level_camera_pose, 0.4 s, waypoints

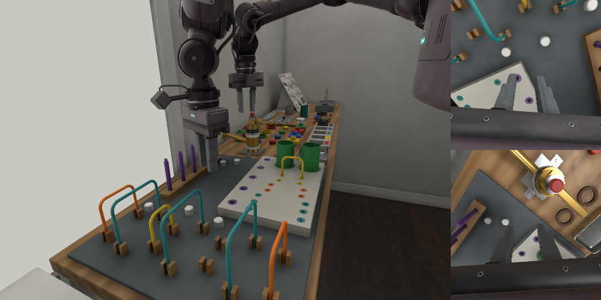R 68 137 817, 0 100 0, 95 0 32, 32. L -47 189 458, 0 100 0, -56 0 83, 26. Base. Camera 327, -2 33 94, 100 5 0
R517534454500600500595500532032 L488547365500600500444500583026 B500500500

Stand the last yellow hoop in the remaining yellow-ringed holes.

L467552343500600500411500546026
